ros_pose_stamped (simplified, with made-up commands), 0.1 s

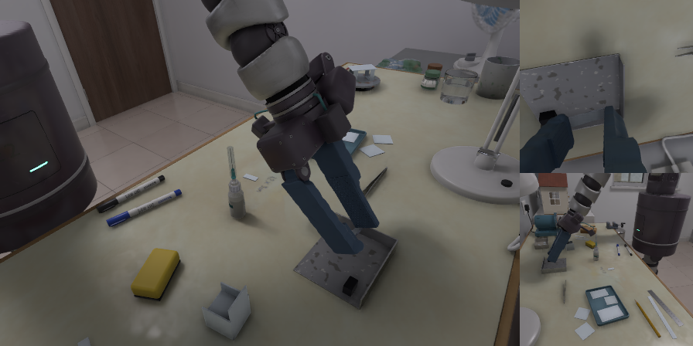R 636 252 803, 52 12 -85, -6 99 10, 39. Camera 743 -84 1127, -53 62 -58, 78 62 -5
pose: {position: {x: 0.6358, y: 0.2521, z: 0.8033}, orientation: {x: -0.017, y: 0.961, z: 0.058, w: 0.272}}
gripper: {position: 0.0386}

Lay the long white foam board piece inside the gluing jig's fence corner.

pose: {position: {x: 0.6363, y: 0.2499, z: 0.7903}, orientation: {x: -0.027, y: 0.958, z: 0.058, w: 0.278}}
gripper: {position: 0.0380}
